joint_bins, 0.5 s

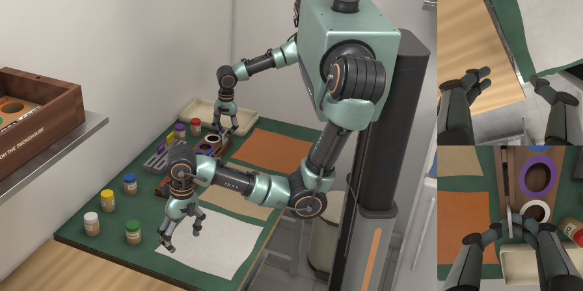R joints -24 50 97 48 -70 33, 305 -479 69, 0 0 -100, 89 -46 0, 1, tips 0 -9 145, 12 9 146, -12 9 146. L joints 8 -3 105 -3 -113 37, 449 224 179, 0 0 -100, -80 -61 0, 66, tips 0 42 146, 12 -41 146, -12 -41 146. Torso joints 901. Base. Camera 410 1232 1106, -4 -84 -54, -100 4 2

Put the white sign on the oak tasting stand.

130 124 125 125 128 125 0 128 128 128 128 128 128 128 128 128 128 128 128 128 128 128 134 128 128 128 128 128 128 128 128 128 128 128 128 128
